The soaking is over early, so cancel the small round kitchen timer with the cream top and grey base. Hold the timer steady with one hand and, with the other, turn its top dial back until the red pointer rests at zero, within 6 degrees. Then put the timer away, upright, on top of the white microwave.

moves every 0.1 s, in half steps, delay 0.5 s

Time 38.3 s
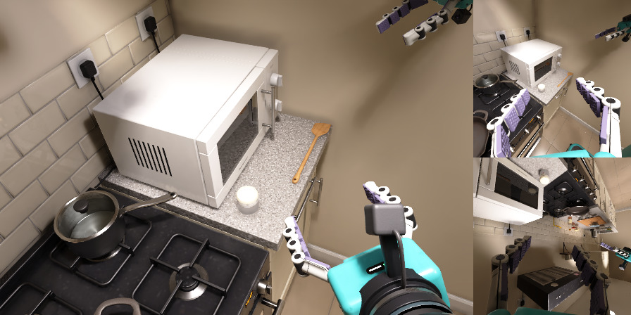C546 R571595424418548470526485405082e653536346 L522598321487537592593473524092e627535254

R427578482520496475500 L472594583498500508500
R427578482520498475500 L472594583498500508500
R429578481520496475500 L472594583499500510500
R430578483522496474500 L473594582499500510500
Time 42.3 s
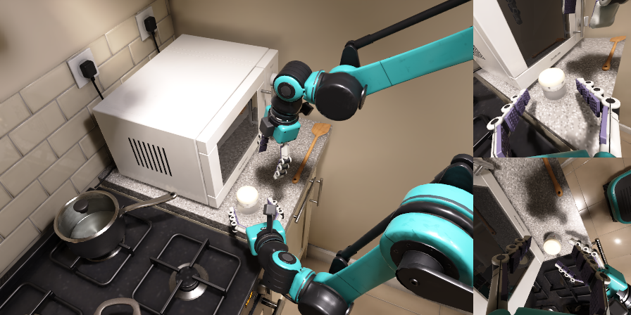C546 R509670415482598510539516410082e603559364 L495699400477534591597500525092e551599309

hold
hold
L501496497500500500460
L501496497500500500460
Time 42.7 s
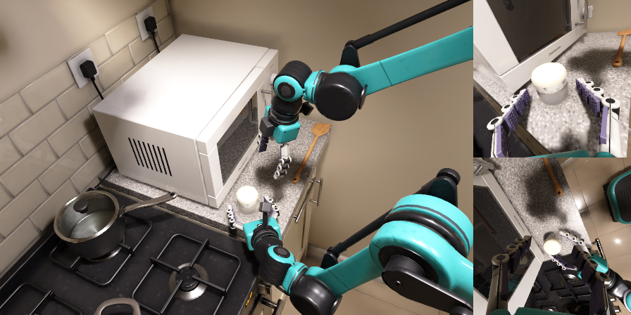C546 R509670415482598510539516410082e603559364 L493705407477534591597500525092e552607312

L501496497500500500460
L501496497500500500460
L502496499500500500490
L502498499500500500490
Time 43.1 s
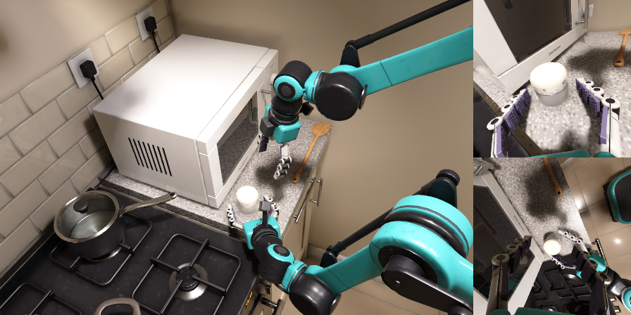C546 R509670415482598510539516410082e603559364 L493705407477534591597500525092e552607312

L503496498500500500490
L511486498
L521476500
L535466508
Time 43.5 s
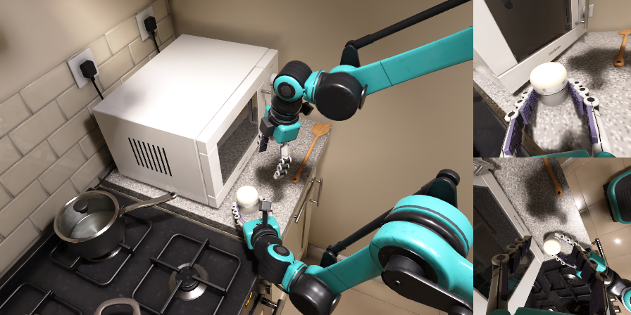C546 R509670415482598510539516410082e603559364 L493705407477534591597500525061e552607312

L548462516501502502500
L555464524
R502498499 L554472526
L547482526
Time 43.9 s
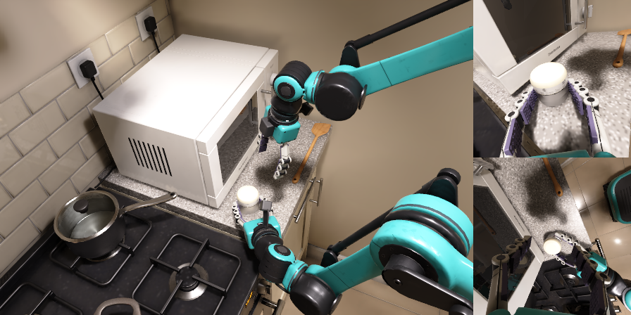C546 R509670415482598510539516410082e603559364 L495704407477535591597500525061e553605312

L535490521
L523494512
hold
hold
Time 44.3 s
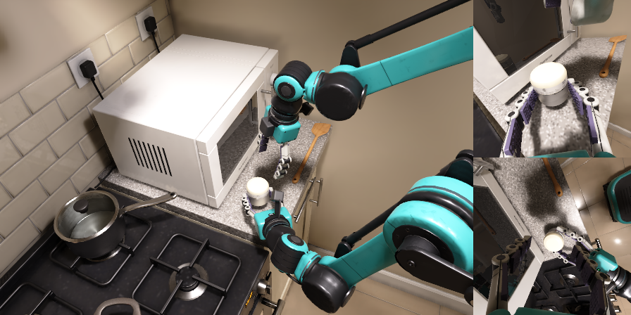C546 R509670415482598510539516410082e603559364 L503698411477535591597500524061e557599315

hold
R497510499499500494500
R494526501496500489500
R490546503492500482500
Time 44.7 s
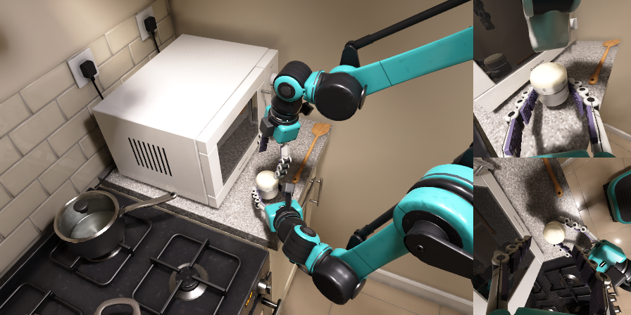C546 R509670415482598510539516410082e603560364 L508698414477534591597500524061e560598317

R490556503487500477500
R494558501487500477500
R497554502489500481500
R500544500
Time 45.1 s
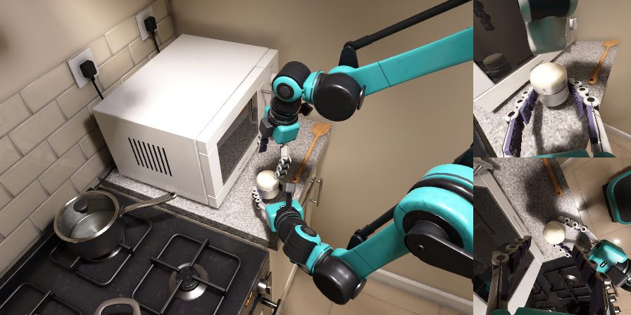C546 R509672416484598509540514409082e601562365 L508698414477534591597500524061e560598317

R501534497497500495500
R501518497
R501506497
hold
